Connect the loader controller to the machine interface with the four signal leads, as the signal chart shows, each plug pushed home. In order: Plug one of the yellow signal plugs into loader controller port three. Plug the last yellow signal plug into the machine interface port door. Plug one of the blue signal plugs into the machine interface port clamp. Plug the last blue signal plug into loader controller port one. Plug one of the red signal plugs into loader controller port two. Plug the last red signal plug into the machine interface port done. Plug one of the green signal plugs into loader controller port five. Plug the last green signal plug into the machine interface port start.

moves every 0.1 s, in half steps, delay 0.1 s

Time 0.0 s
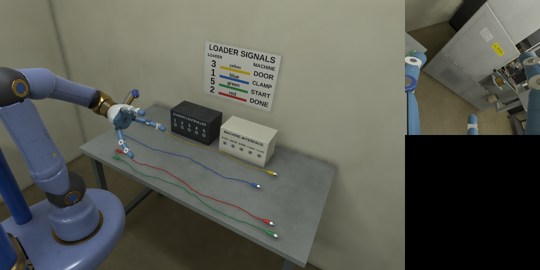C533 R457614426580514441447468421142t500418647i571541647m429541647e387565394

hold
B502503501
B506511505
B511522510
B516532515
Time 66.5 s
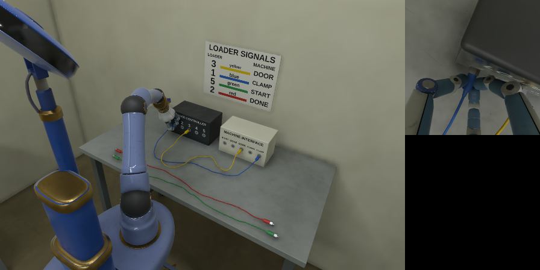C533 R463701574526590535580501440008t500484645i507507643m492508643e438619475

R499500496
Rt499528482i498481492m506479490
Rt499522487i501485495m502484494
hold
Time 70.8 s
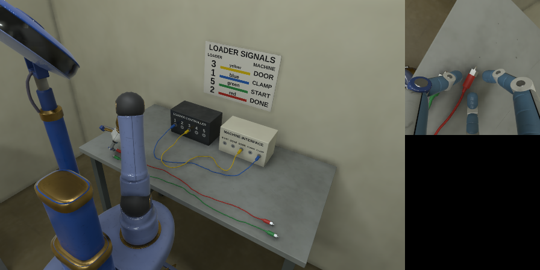C533 R396706531464588531553491585035t500474646i522513646m478513646e442604449

R508524512520498490500
R504524504519498491500
R503520500514498495500
R501514499510498496500t500502500i498499500m502499500
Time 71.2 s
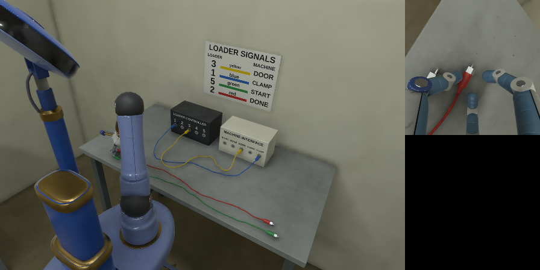C533 R397711533469585542550478583035t500474646i522513646m478513646e441604449

R500510500506500497500t500504500i496498500m503498500
R499508499m503498500
Rt500503501i496498500m503498500
R500506500494500503500t500502501i496498500m503498500
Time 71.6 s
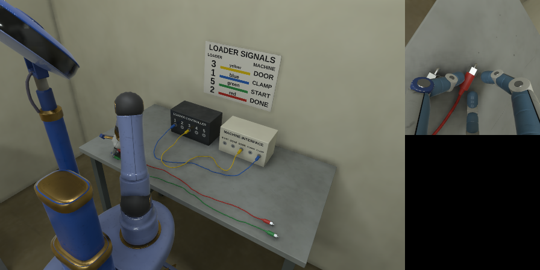C533 R397713533470584546550473582028t500479645i520511646m480512646e441604450

R503508503485500508500t500502501i496498500m503498500
R505510506477500513500t500503501i496498500m503498501e532514536
R504512507471500515500t500503501i496498500m502498501e536518543
R504512507469500517500t500502499i495496497m502497499
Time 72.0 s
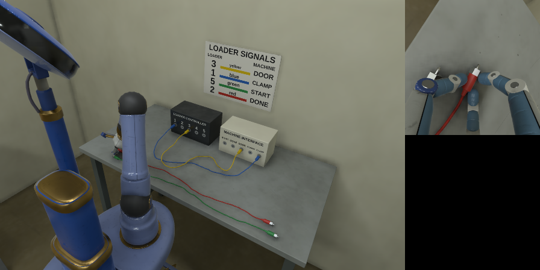C533 R398713533466586538551482584019t500483646i516509647m486510645e444605453

R503514506469498517500t500512493i483489489m512490492
R501514504472498517500t500522486i474483479m520483483
R500510503481500512500t500526484i474484479m521481482
R500508500t500526484i481483483m517482485
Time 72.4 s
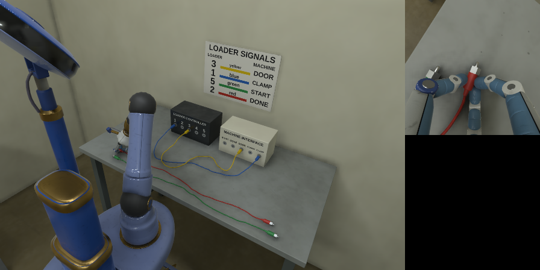C533 R398714534455587520551506586009t500483645i506507643m494509642e450609461

Rt500525485
R499504499i482482484m515481487
R499494499
R499480499
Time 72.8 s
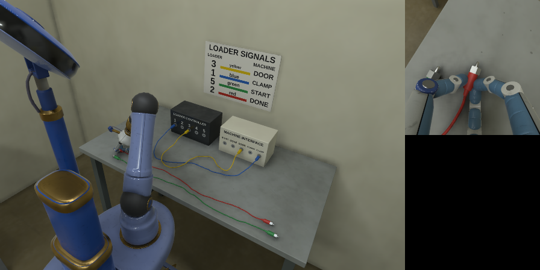C533 R398714534453587518551510585007t500484645i505507642m494508642e451610462

R500462500t500524486i486482486m512481488
R500454500t500519490i493485492m506484493
R500468500
Rt500522488i494485492m506485493
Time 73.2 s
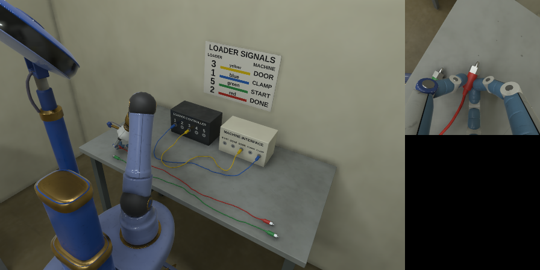C533 R398707534453587518551510585008t500483646i505506643m493508642e450608458

R500498500m505485493
hold
Rt500523486i495485492
Rt500524486m504484494
R508492503500506500500
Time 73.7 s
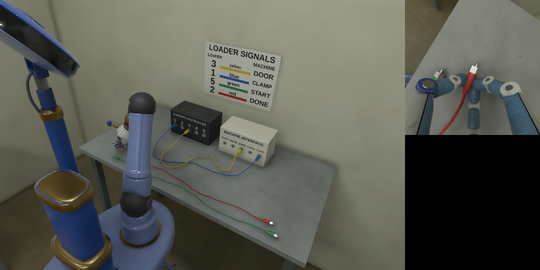C533 R398706534453587517551510585008t500483646i505506643m493508643e449607458

R522476507500520500500i496484493
R536466511500530497500
R546466513500536497500
R552472516499538499500t500526484i494482491m506482492
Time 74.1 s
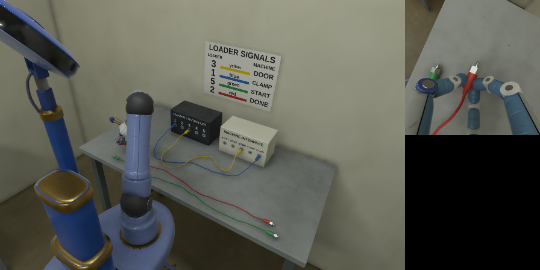C533 R403702536458587524564510576008t500483646i505506643m493507643e449605453

R553476514499538499500t500528482i492481489m509480490
R554480516499536496500t500530480i489479486m511479487
R556482515499536496500t500526484i493480489m508480490
R557486516500538497500t500525485i495481490m506481491
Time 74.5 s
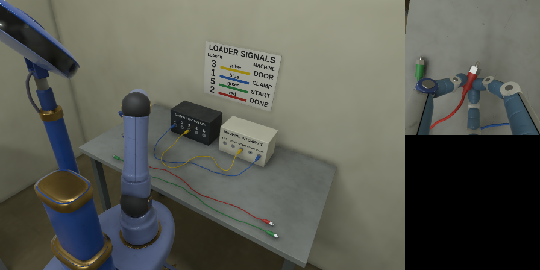C533 R415697539467588534582509557007t500483646i505506643m493507643e447603447

R557488516500538497500t500526484i494480490m507480491
R556492517500538497500t500528482i491479487m510479488
R557492519500538497500m509479488
R557494519499538496500t500526483i495480490m506481491
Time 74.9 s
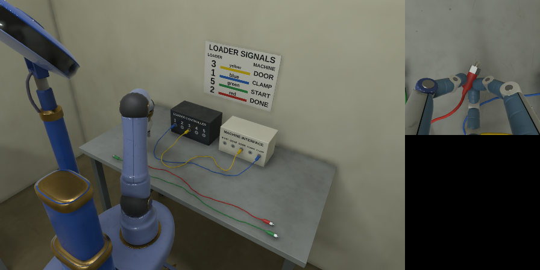C533 R427695543479589541594508532007t500482646i505506643m493507643e447602444

R556496517499536496500t500529481i492478487m508479489
R557498519500536497500i493478488
R557498519500536497500t500527483i495480490m506481491
R556500520500538497500t500525485i497482492m504483493
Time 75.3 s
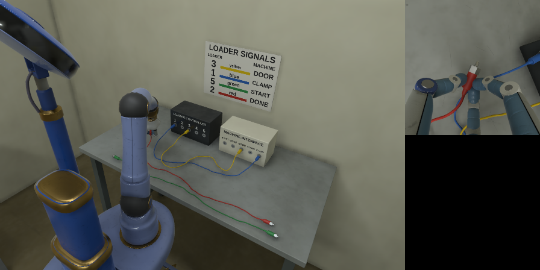C533 R440694547492589544600506506007t500482646i505506643m493506643e446602445

R554504521499538496500i496481491m505482492
R555504523499538496500t500528482i493480489m508480490
R555506523500538497500t500529481i492479488m509480489
R554508524502538496500
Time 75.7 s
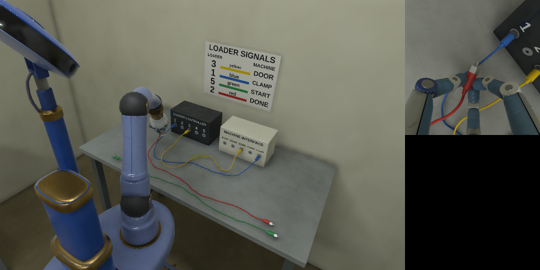C533 R452695551506590543598504479007t500482646i505506643m493506643e445603449

R554512527502538496500i493479488m508480489
R551516530500536497500
R546518531500536497500
R544520531500532497500i494478489m507479490
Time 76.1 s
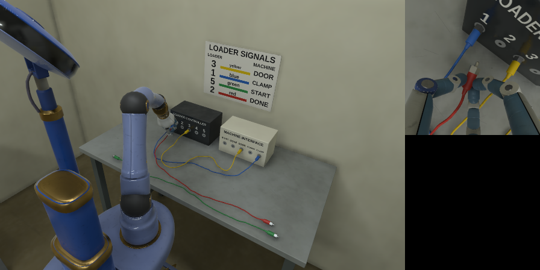C533 R463698557519590540589502454007t500482645i505506643m493506643e444607456

R534524532500522497500
R524520524500512497500t500528483i496480491m505481492
Rt500525485i498482493m504483494
R501500501t500523487i500484495m502485495
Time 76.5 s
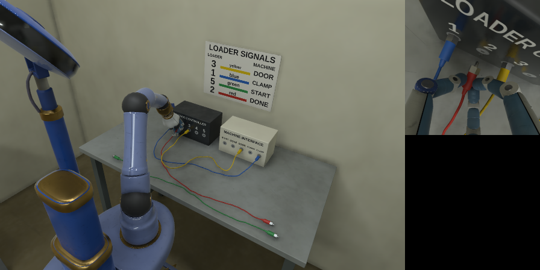C533 R470702562526590536581500441007t500482645i505506643m493506643e442611465

hold
R500500500t500525486
R503500503t500526485
R507500507
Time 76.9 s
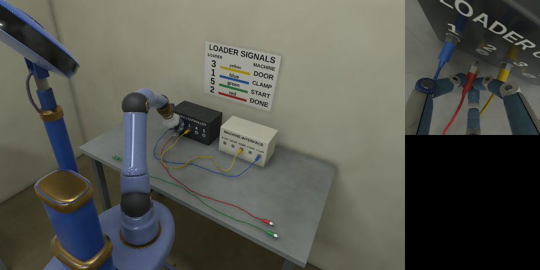C533 R470702562526589537581501442008t500482646i505506643m492507643e442612465

R508500512
R508500512
R508500512
R506500510
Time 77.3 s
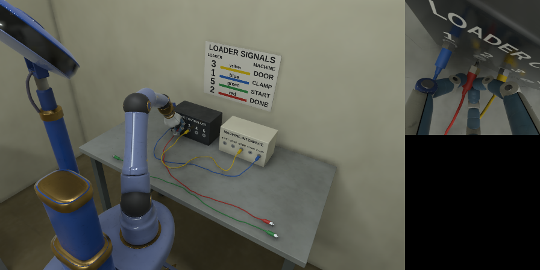C533 R471702564526589537581501442008t500482646i505506643m492507643e443613467

R505498509
R505494509
R506494510t500524485
R509496513t500527483i497483492m506483492
